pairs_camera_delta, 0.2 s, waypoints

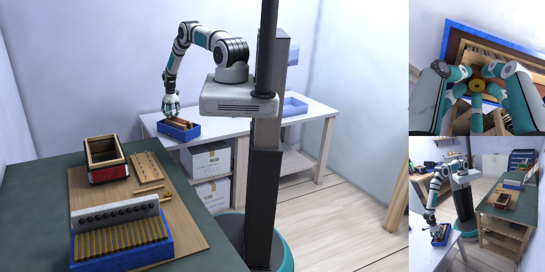R -205 -130 1933, 1 90 44, 26 43 -87, 34, tips 0 -25 146, 24 -8 146, 14 20 146, -15 20 147, -23 -7 146. Base. Camera 1510, -1 -90 -44

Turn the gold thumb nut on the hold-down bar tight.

position x=+0 y=-1 z=+0 rotation rx=+0.1 ry=+0.2 rz=+0.2 grip=-2 thumb thumb_x=+0 thumb_y=+2 thumb_z=+0 index index_x=-2 index_y=+0 index_z=+0 middle middle_x=-1 middle_y=-1 middle_z=+0 ring ring_x=+2 ring_y=-3 ring_z=+0 little little_x=+1 little_y=+0 little_z=-1 | base forward=+0 left=+0 turn_left=+0.0
